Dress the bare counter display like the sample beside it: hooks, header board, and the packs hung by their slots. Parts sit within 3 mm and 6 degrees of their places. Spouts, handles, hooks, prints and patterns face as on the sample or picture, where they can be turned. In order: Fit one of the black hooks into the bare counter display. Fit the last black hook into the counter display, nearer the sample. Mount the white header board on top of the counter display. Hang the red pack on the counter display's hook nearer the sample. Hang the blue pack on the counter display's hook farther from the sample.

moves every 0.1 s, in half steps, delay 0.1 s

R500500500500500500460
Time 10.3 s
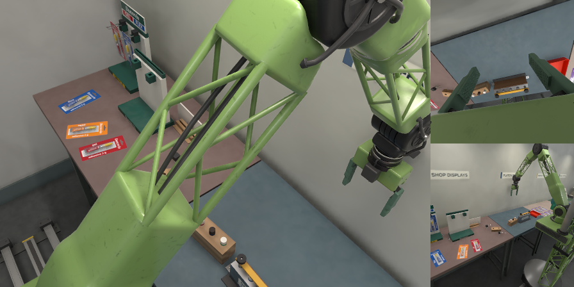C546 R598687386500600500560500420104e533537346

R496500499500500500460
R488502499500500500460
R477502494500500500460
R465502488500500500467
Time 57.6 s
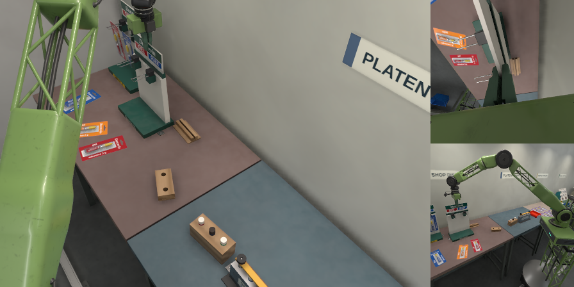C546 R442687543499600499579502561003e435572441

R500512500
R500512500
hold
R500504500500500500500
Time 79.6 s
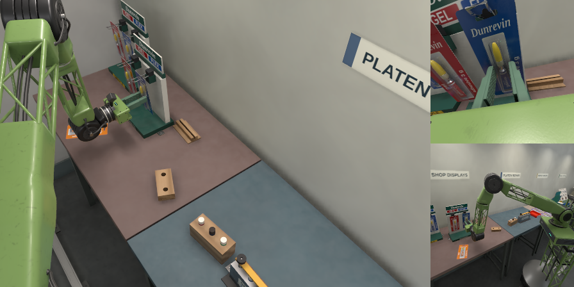C546 R441719524578494562562500422032e396610458

hold
R493502495
R486502488500500500540
R473502479500500500540
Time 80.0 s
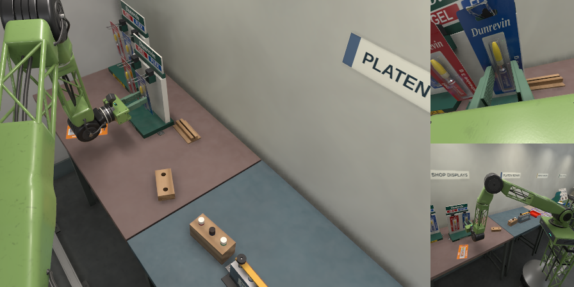C546 R440719523578494562562500422033e395610458

R460502470500500500540
R447504461500500500536
R444504455
R446504458
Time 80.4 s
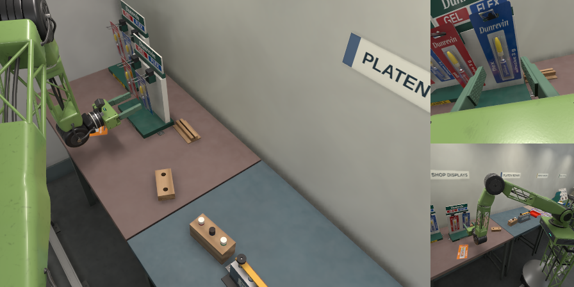C546 R429720514578494562562500422080e384610456

R456504465
R468504476
R481502485
R492500494
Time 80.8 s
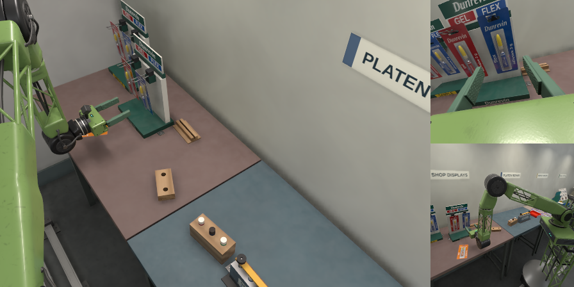C546 R421721509578494562562500422080e377610454

R498500499
hold
hold
hold
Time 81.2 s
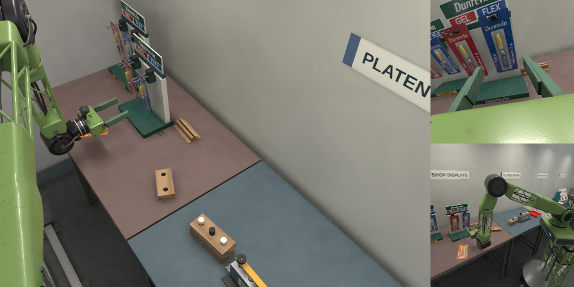C546 R421721508578494562562500422080e376610454

hold
hold
hold
hold
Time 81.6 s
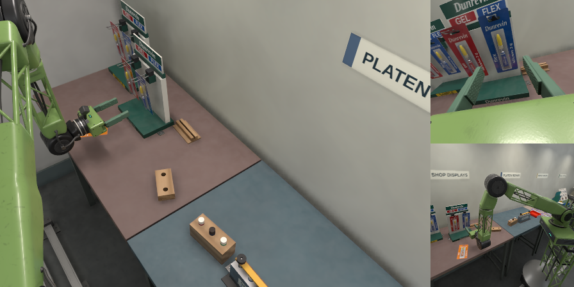C546 R421721508578494562562500422080e376610454

done
